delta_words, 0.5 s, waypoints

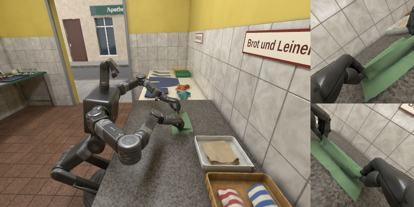R 143 564 863, 40 90 19, 85 -44 28, 0, tips 13 47 123, 21 52 126, 3 53 126, -13 47 121, -28 49 109. L 163 563 1098, 40 89 -21, -87 44 21, 0, tips 14 -45 124, 22 -51 126, 3 -48 125, -12 -46 122, -28 -49 110. Base. Camera 604, -1 41 91, 100 3 0

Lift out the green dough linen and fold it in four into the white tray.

R left 17 down 9 near 2 tipaway 1 cw 1 tipright 2t507532482i498479490m502489494r500501500l500500500 L left 18 down 10 away 1 tipnear 1 ccw 1 tipright 2t505468482i496522489m502510495r500500500l500500500
